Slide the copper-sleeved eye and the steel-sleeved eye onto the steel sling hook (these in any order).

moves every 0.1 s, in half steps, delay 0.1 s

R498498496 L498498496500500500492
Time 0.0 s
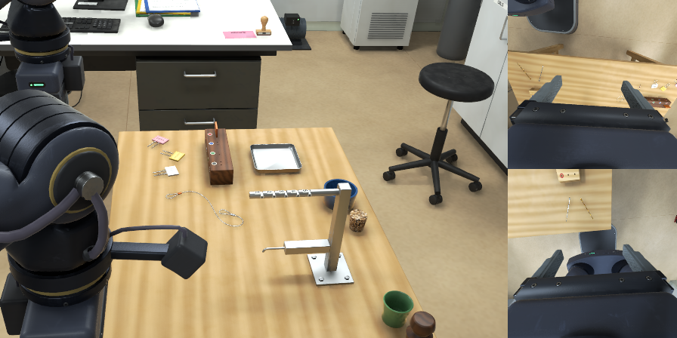C534 R473613321500600500514500401110e422567263 L441611413500600500486500599110e376568373

L509510508499502497500
L526528529499508494480
R498500499 L543544547498512492500
L556558560499514487470
L562564566498516484500
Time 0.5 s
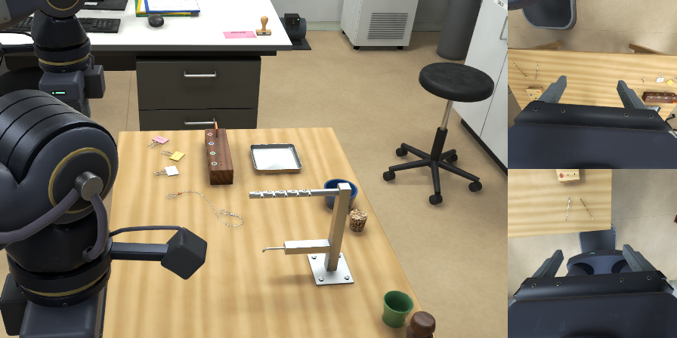C534 R473613321500600500514500401110e422567263 L449618420505600498493502600086e381568375

L562564566498516484487
L563564568500516486500
L563562568500516486488
L562562569500516486500
L561564568501514484487
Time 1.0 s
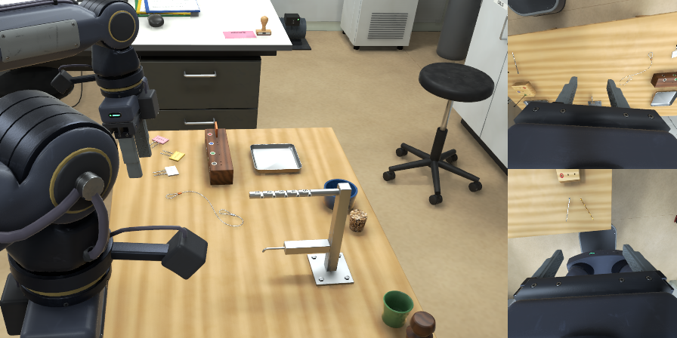C534 R473613321500600500514500401110e422567263 L468638442518598494510504599054e403575389

L563566568501514484500
L563562568503516485489
L563562568503516485500
L562564566504514483490
L558560561503514485500
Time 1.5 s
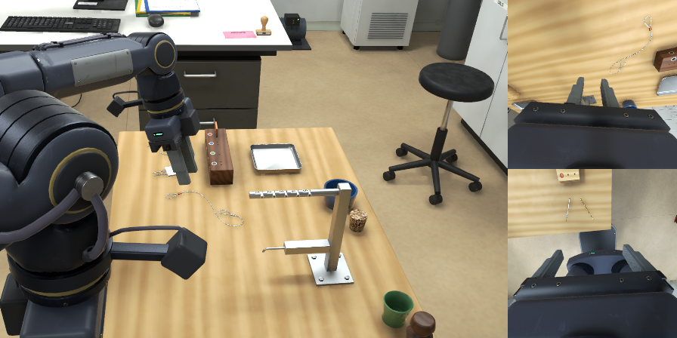C534 R473613321500600500514500401110e422567262 L483655459529595492523502597023e416588402

L556560558503514485495
L550558552503512485500
L543560547503510488500
L534556536502508489500
L522546521501506491500
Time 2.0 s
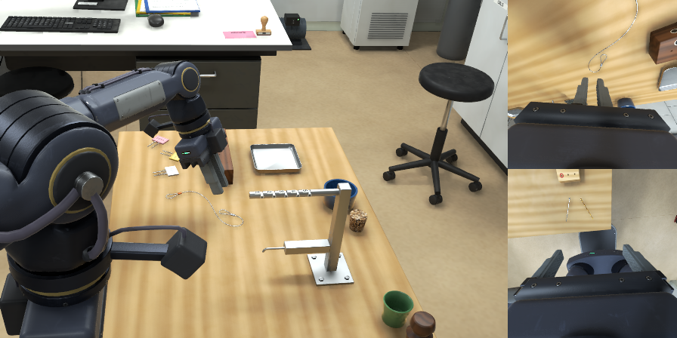C534 R473613321500600500514500401110e422567262 L497672474538592489534497594015e428613416

L510530511
L503512502
L501500498501500498500
L499496497
hold
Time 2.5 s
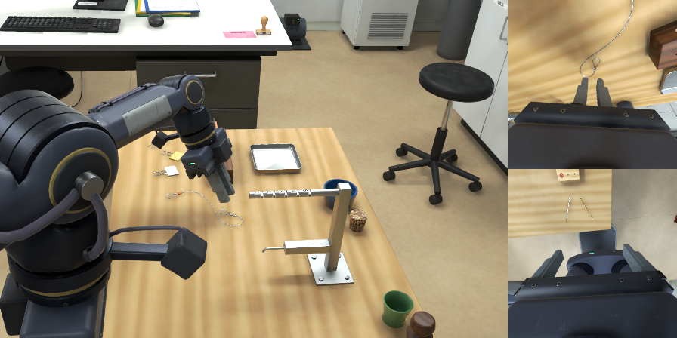C534 R473613321500600500514500401110e422567262 L500678477541590489536495593015e430623419

hold
L498496496
L497494493
hold
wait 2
L503512499500492500500
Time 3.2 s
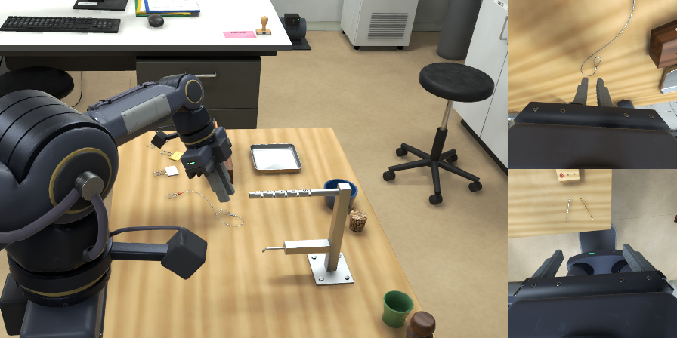C534 R473613321500600500514500401110e422567262 L499677476541590489536495593015e430622418

L509524501502484501503
L513532499502480501500
L514534497501478498500
L510528499501484498500
L508520498500492500500
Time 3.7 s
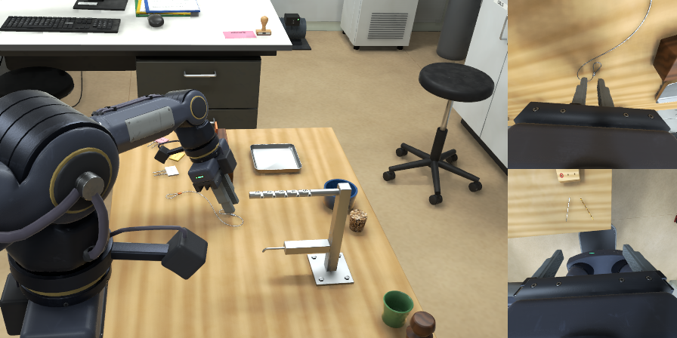C534 R473613321500600500514500401110e422567262 L502685476542591495522495597018e430620417

L507516497500496500500
L504508498
L501502496
hold
hold
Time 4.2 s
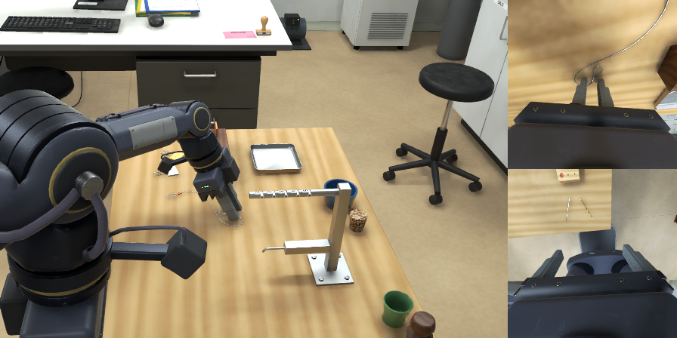C534 R473613321500600500514500401110e422567262 L504688477543590497518495598018e431621417

L499502497500500500482
hold
hold
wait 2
L499502497
hold
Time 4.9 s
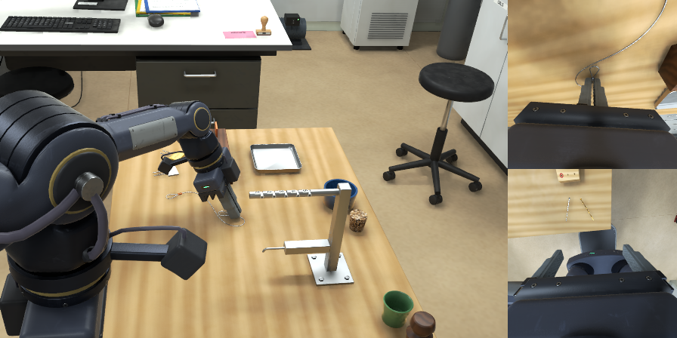C534 R473613321500600500514500401110e422567262 L504688476543590497518495598004e432621417

hold
L501488491501504498500
L502474482503510492500
L503462466509522482500
L502464449515532474500
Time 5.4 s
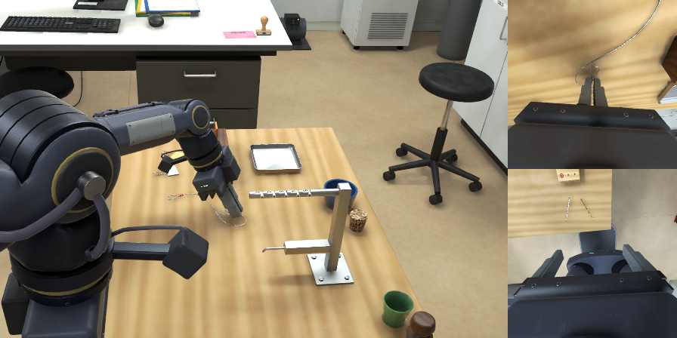C534 R473613321500600500514500401110e422567262 L505685474546589496523492597004e430618417

L503472437519536472500
L503480437521536468500
L504482438522534466500
L505482437525534466500
L505484437528532468500
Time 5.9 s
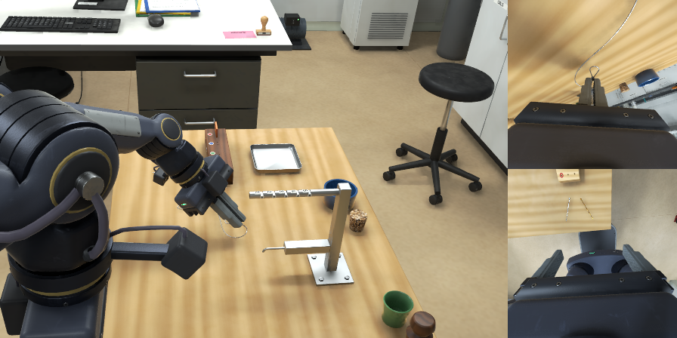C534 R473613321500600500514500401110e422567262 L507679458568573494547463580004e414602416

L504486438528532468500
L504486436532530466500
L505488437532528466500
L505490437533524467500e427564543
L505490437535522465500e420594550
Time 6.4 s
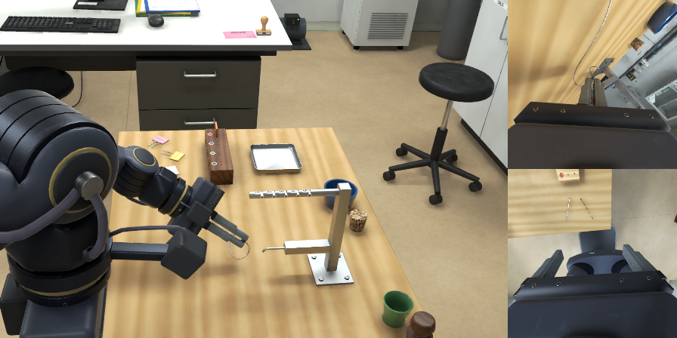C534 R473613321500600500514500401110e422567262 L508676441585552491549429551004e397605421

L505488441536520464500e425618549
L508488448536518464500e439628539
L510492463533514467500e458626528
L509496482525510476500e479600515
L506498494514506485500e491558506
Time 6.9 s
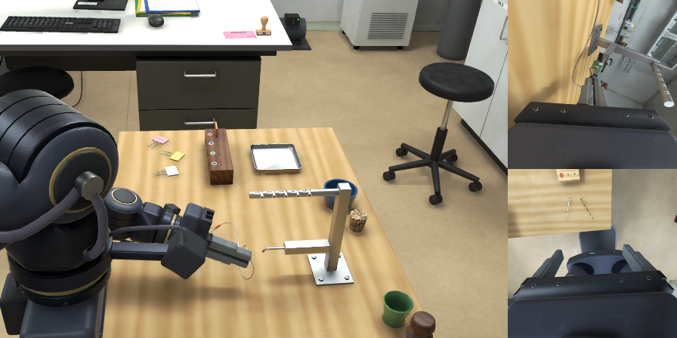C534 R473613321500600500514500401110e422567262 L511675428596526489527405515004e379639432

Le499522502
hold
L498498496
hold
hold
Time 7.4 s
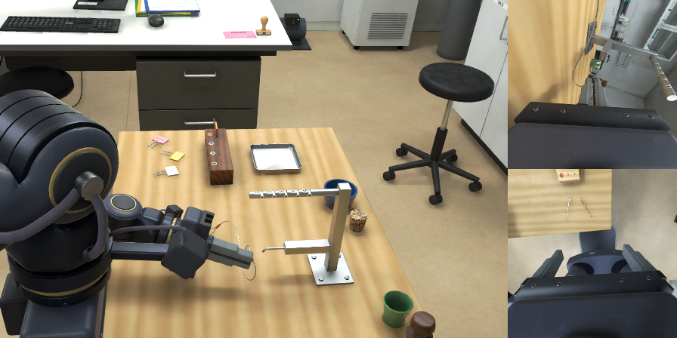C534 R473613321500600500514500401110e422567263 L511675428596524488525404513004e379642432

hold
hold
L508498498
L517498499
L523500498
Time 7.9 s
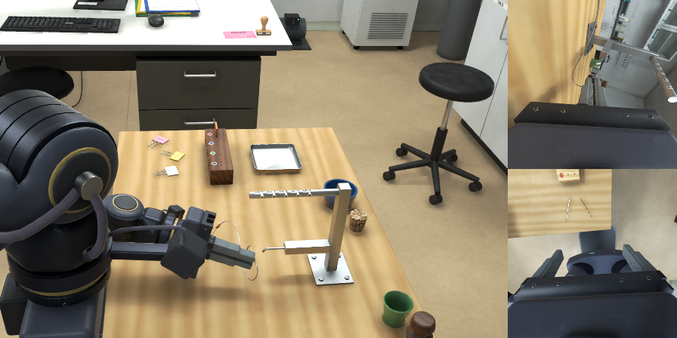C534 R473613321500600500514500401110e422567263 L513675428596524488525404513004e379642433

L523500498
L522498500e518506502
L517496499e521506501
L516494501e516502501
L518494502e519500500
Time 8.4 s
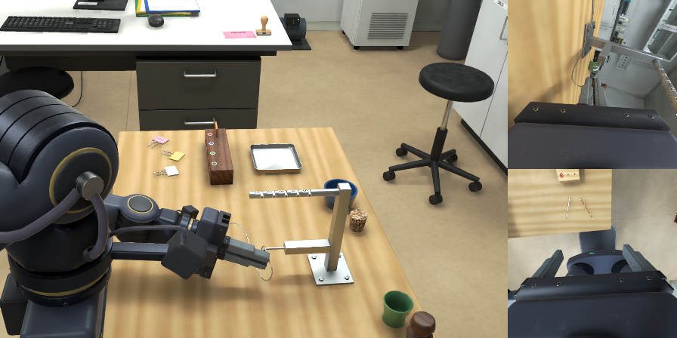C534 R473613321500600500514500401110e422567262 L519675429596524488525404513004e385643433

L521496501e523506501
L523498501e526506500
L521498501e522502500
L517498499e514504500
Le507504500
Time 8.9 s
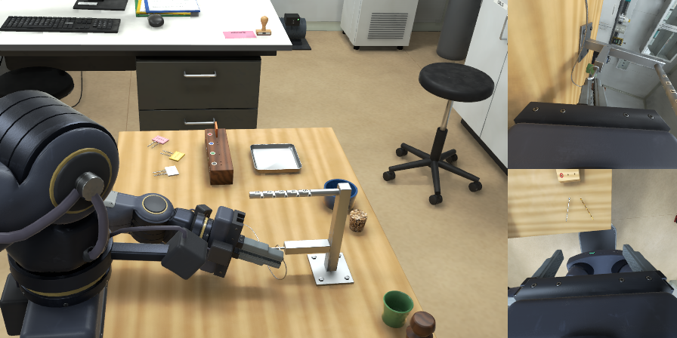C534 R473613321500600500514500401110e422567262 L525675430596524488525404513004e391644433

hold
hold
L499496497
hold
hold
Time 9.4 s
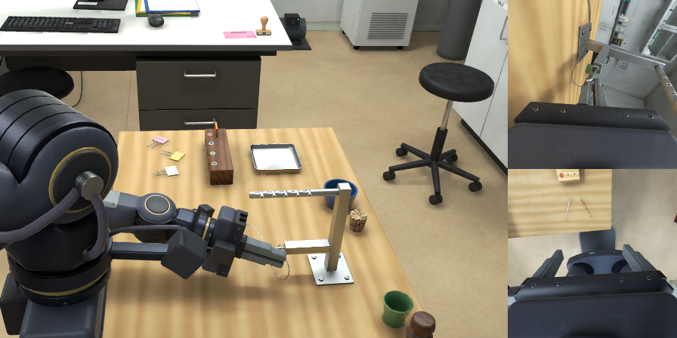C534 R473613321500600500514500401110e422567262 L526675430596524488525404513004e392644433

hold
hold
hold
hold
hold
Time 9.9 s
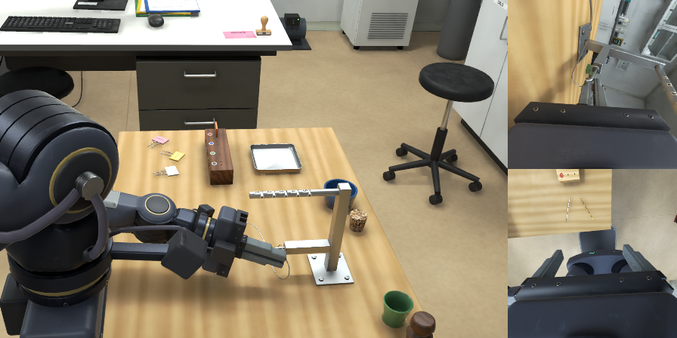C534 R473613321500600500514500401110e422567262 L526675430596524488525404513004e392644433

hold
hold
L498498499502500501512
hold
hold
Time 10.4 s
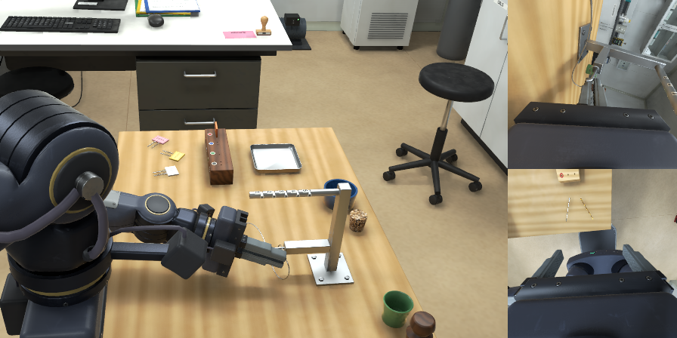C534 R473613321500600500514500401110e422567262 L526675430596524489526404512006e392644433

hold
hold
hold
hold
L499496497
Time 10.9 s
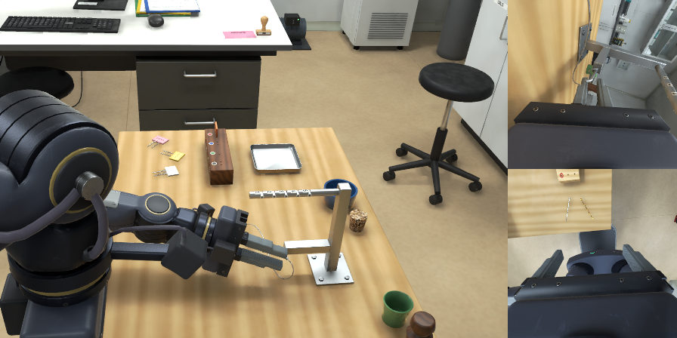C534 R473613321500600500514500401110e422567262 L526675430596524489526404512016e393643433

hold
hold
hold
hold
hold
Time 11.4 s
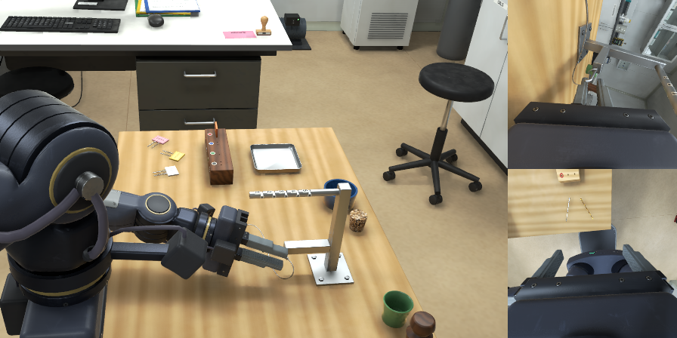C534 R473613321500600500514500401110e422567262 L526675430596524489526404512016e393643433

hold
hold
hold
hold
hold
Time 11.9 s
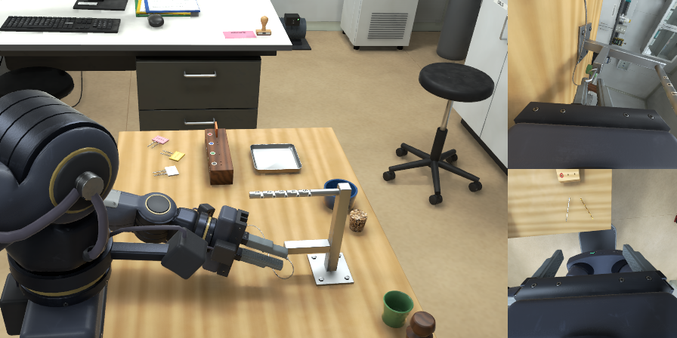C534 R473613321500600500514500401110e422567262 L526675430596524489526404512016e393643433

hold
L481492500494498506500e486488500
L465488503488496511500
L451484509479492517500
L447486511471488526500
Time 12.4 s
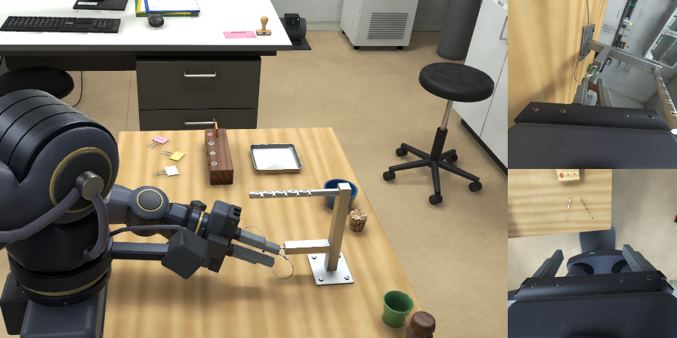C534 R473613321500600500514500401110e422566262 L521673431595529489531407519016e390639433

L454490515467484533500
L466498519465480535500
L473500523465478535500
L473500523465476535500
L473500523468472534500
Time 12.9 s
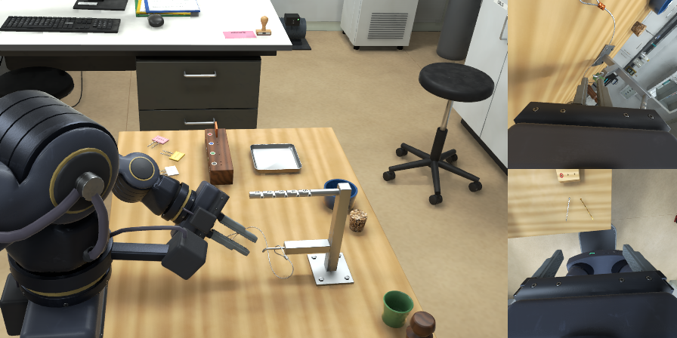C534 R473613321500600500514500401110e422566262 L510673436584554491549432554016e390612425

L477502521471472534500
L479500525470468535500
L482502524473466535500
L487504523475466534500
L491504525478464534500
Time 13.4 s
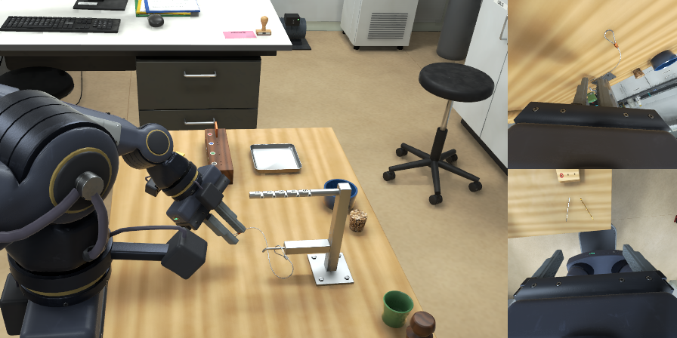C534 R473613321500600500514500401110e422566262 L505674443565576495545467583016e403596414

L496504528481460533500
L500506526482458531500
L504506527484458532500
L506506528486456532500
L508508529488456530500
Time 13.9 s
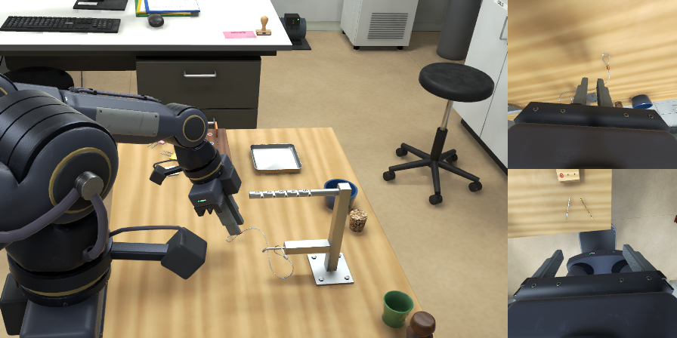C534 R473613321500600500514500401110e422566262 L505676451540592500516493598016e418596409

L509508527490456530500
L508506524495460526500
L505504518497470519500
L502502508498482511500
hold
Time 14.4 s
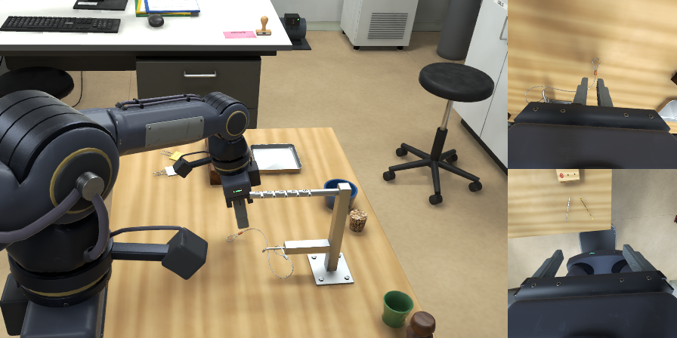C534 R473613321500600500514500401110e422566262 L507678458518598503482500598016e435607407

hold
hold
L499512504503500488500
L502528508505498477500
L501528506504496479500
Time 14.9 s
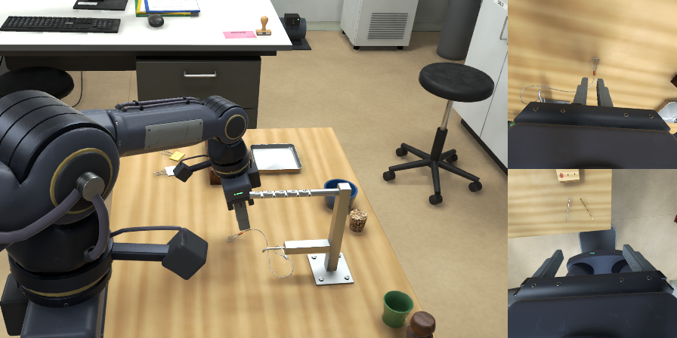C534 R473613321500600500514500401110e422566262 L508681459525597505480500598016e433606408

L503520499503498488500
L504516498
L503512499
L503506499
hold
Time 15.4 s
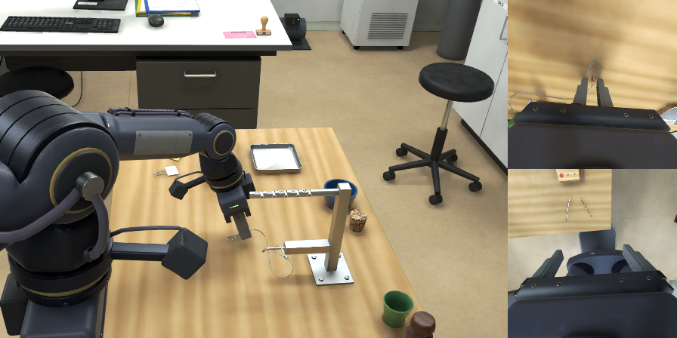C534 R473613321500600500514500401110e422566262 L509686459530595507479500598016e432606409

L497498498
L497498498500500500484
hold
hold
hold
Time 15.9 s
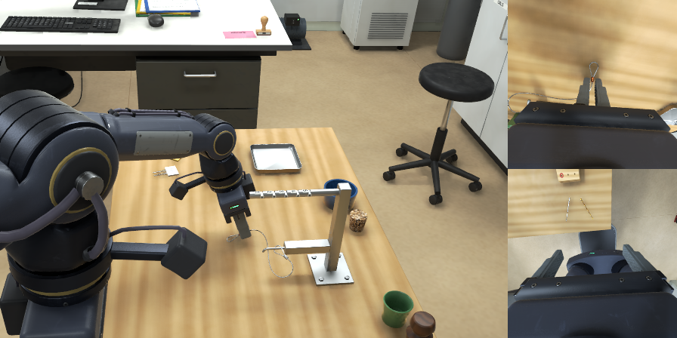C534 R473613321500600500514500401110e422566262 L509686460530595507479500598005e432607409

hold
hold
hold
hold
L497490493506512499500
L496484488512526496500
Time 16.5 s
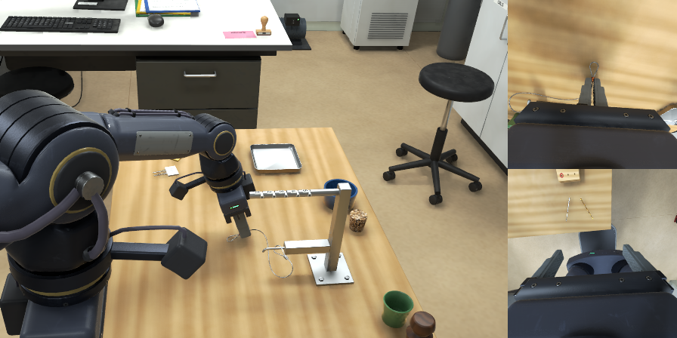C534 R473613321500600500514500401110e422566262 L509686459530595507480499598004e432607409

L495486482519542496500
L495494478525554497500
L495498475528560497500
L494500477531560496500
L494500477533558497500
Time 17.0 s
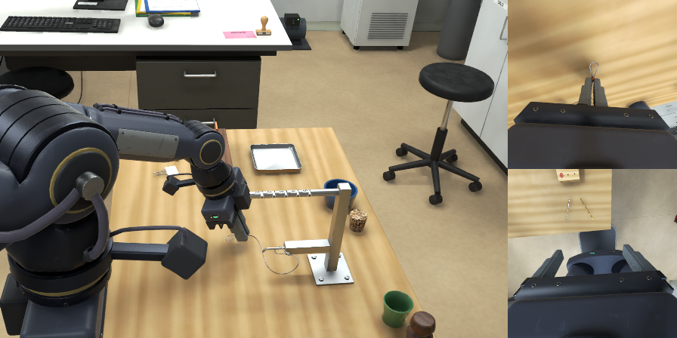C534 R473613321500600500514500401110e422566262 L508684454537592512525478594004e426600408

L495498475533558497500
L493498474534560499500
L492500476535558501500
L494500477537556502500
L495498475537554502500
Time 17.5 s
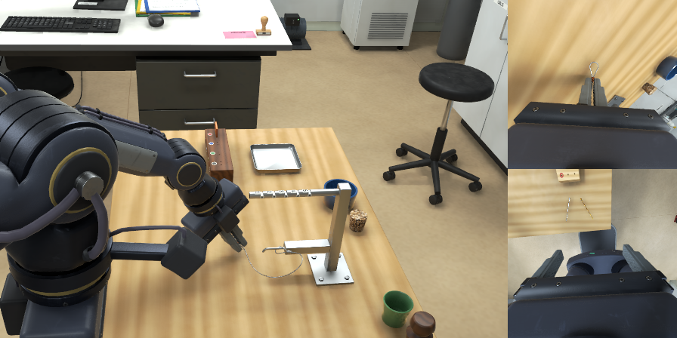C534 R473613321500600500514500401110e422566262 L507685448546587518569453555004e419595408

L495498475537554502500
L495498475539556502500
L494500477541554503500
L495500475542552506500
L495498475542550506500
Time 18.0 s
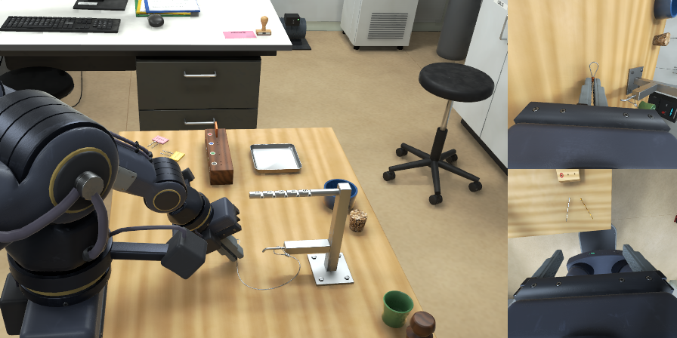C534 R473613321500600500514500401110e422566262 L505685441554580524584447488004e414591406

L494498477543548504500
L496498481538542503500
L498498484534532503500
L500500486532528502500
L502496487529526500500e556482432
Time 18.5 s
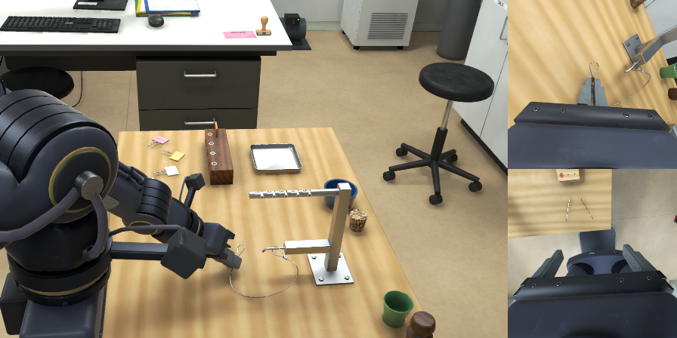C534 R473613321500600500514500401110e422566262 L505686437561573529574461445004e418586399

L500494493527522499500e550492442
L499496497530520498500
L502494497534520496500
L507492497542522494500e563514440
L508488498547522490500
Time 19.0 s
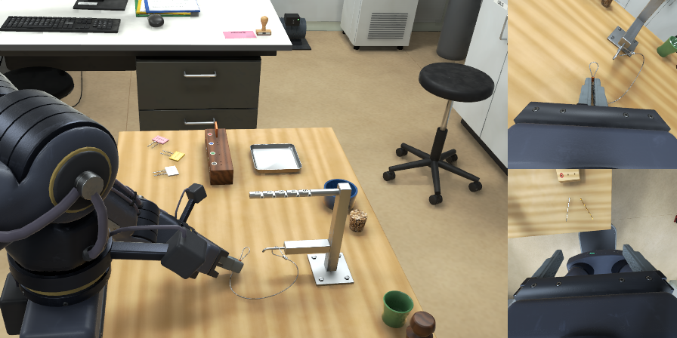C534 R473613321500600500514500401110e422567263 L506685435570563535558479421004e434584382

L512486500552522486500
L511486502552518486500
L509490501545512489500e566550454
L507492500532508492500e554548457
L503496499515504495500
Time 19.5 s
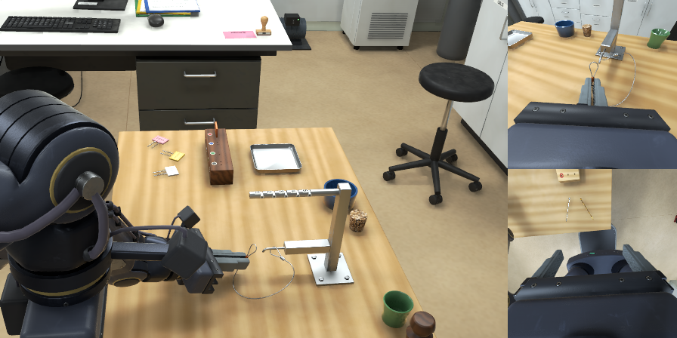C534 R473613321500600500514500401110e422567263 L509682436581537545544512411004e451593368

hold
hold
hold
hold
hold
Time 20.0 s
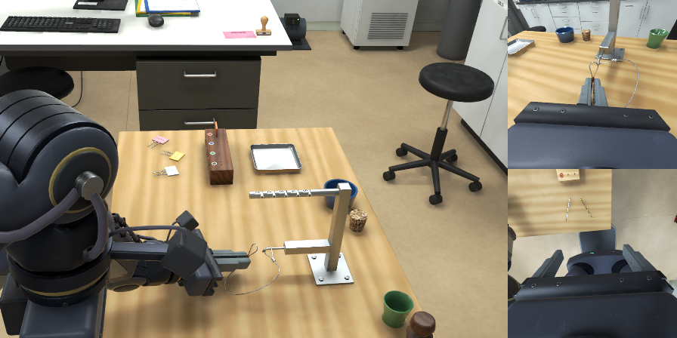C534 R473613321500600500514500401110e422567263 L509682436582534545543515411004e455597365

L498500499
hold
hold
hold
hold
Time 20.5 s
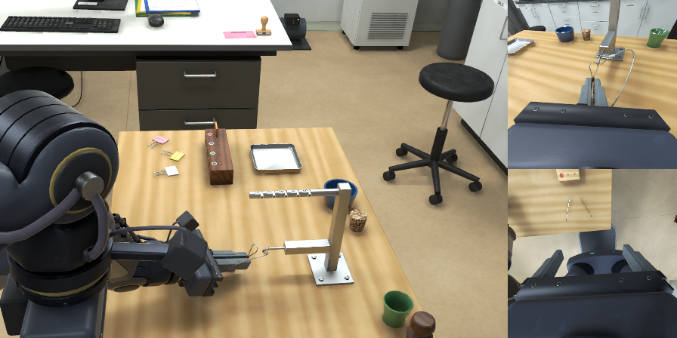C534 R473613321500600500514500401110e422567263 L509682436582535545543515411004e455597365

hold
hold
L507498497492506495500
L513500494483512489500
L517500496485512490500
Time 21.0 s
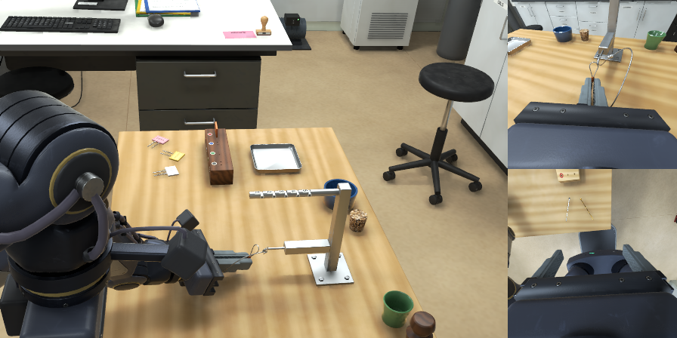C534 R473613321500600500514500401110e422567263 L511682436584534542541510409004e454597367

L518496498490508493500
L518494498495504497500
L517494499
L517496496494494498500
L516496494487484498500
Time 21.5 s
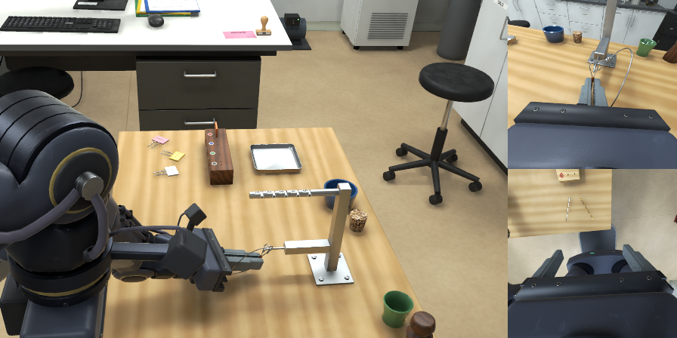C534 R473613321500600500514500401110e422567263 L516682436588533535537502407004e453598372

L513494492479474499500
L511496490476468496500
L511496490474466495500
L514496490476466494500
L513496492481470492500
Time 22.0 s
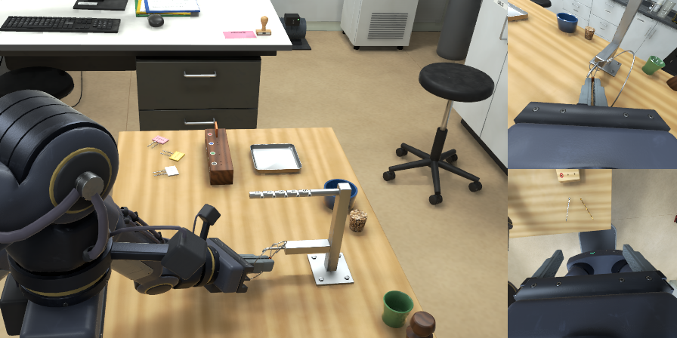C534 R473613321500600500514500401110e422567263 L520681434577539550559481422004e453595365

L509498494487474494500
L505496496493486496500
hold
hold
hold
